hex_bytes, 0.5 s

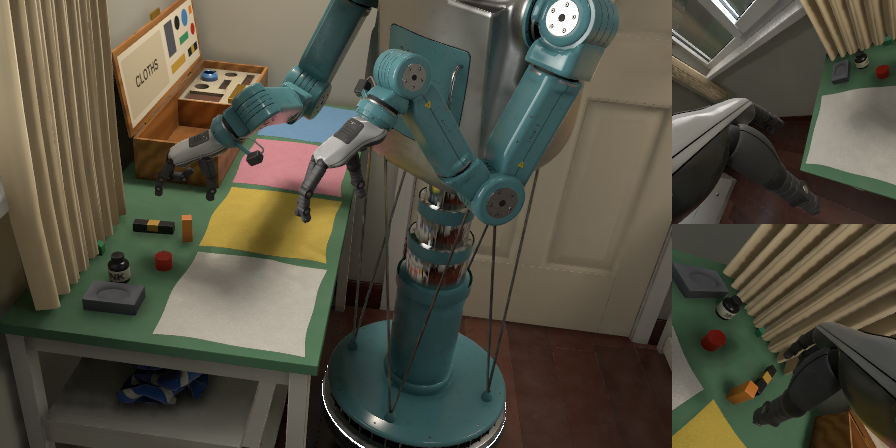R -239 665 1184, -17 98 14, -97 -14 -19, 55, tips 15 -1 125, 16 94 125, 6 44 75. L 34 544 971, 0 100 0, 77 0 63, 96, tips 15 12 123, 21 -106 124, 4 -106 125. Base. Camera 1493, 4 52 86, 100 -7 0

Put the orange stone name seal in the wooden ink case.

8197DC899800800800B398028B18008017217FE800800800800800800800800800000800800800800800800800800800800800800
